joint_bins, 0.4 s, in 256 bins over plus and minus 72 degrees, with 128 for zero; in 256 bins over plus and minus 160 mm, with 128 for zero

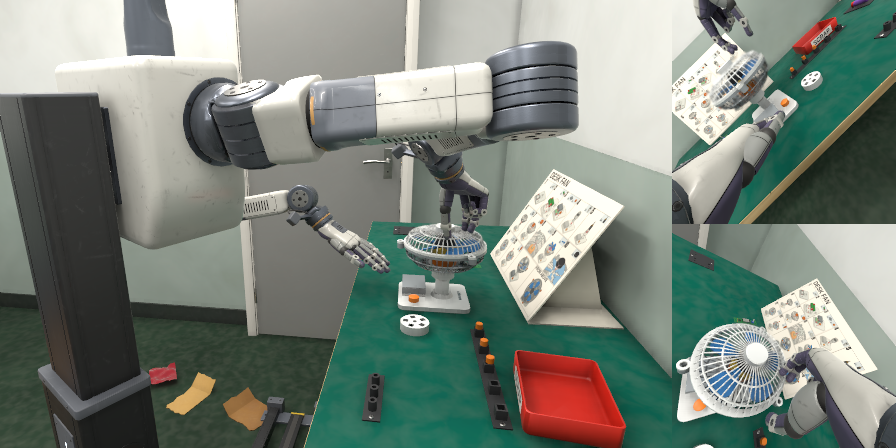R joints 110 68 -121 122 51 -62 74, 519 -313 1072, 0 -4 -100, 99 -15 1, 54, tips 15 13 125, 23 84 126, 6 81 125, -10 41 65, -21 40 59. L joints 33 21 -54 98 50 -61 -17, 479 -42 908, 3 -8 -100, -35 93 -9, 27, tips 56 -104 74, 26 -141 100, 4 -150 106, -18 -145 97, -40 -122 85. Torso joints 810. Base. Camera -334 -716 1356, 72 63 -29, 66 -76 -1

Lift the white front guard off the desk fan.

127 116 130 103 179 158 47 152 128 122 129 128 129 128 128 132 129 128 127 130 128 127 130 128 128 128 128 128 128 128 76 128 128 128 128 128 128 128 128 128 128 128 128 128 128 128 128 128 128 128
